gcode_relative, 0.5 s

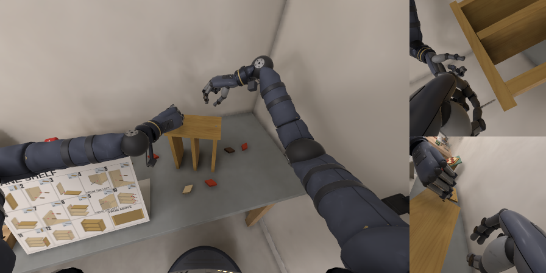R 658 -29 318, 7 33 -94, 19 92 34, 21, tips 15 29 124, 23 64 126, 6 65 125, -10 40 66, -22 39 60. L 592 134 304, 94 24 -25, -25 97 0, 0, tips 17 -39 106, 19 -54 107, 7 -44 68, -10 -42 61, -22 -40 55. Base. Head 0 47. Camera 130 0 670, 68 0 -73, 0 -100 0

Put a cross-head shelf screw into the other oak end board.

T2 G91 G1 X-0.8 Y-0.6 Z-11.6 A0.0 B0.0 C0.0 S0.4
